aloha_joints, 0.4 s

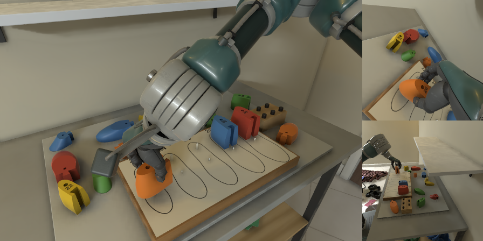R joints 122 13 -109 120 77 -81 100, 440 59 915, 1 -18 -98, 100 7 0, 31, tips 15 21 125, 24 68 125, 7 68 126, -10 42 56, -22 42 51. Torso joints 558. Base. Camera 167 221 1226, 63 -56 -54, -67 -74 -1
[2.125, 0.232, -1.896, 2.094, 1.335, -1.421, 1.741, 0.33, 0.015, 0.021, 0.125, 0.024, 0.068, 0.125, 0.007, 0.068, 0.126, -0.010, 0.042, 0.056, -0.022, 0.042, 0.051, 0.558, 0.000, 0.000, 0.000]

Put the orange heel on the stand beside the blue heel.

[2.135, 0.225, -1.925, 2.025, 1.481, -1.599, 2.008, 0.17, 0.018, 0.050, 0.116, 0.023, 0.055, 0.122, 0.005, 0.054, 0.120, -0.011, 0.043, 0.056, -0.022, 0.042, 0.051, 0.559, 0.000, 0.000, 0.000]
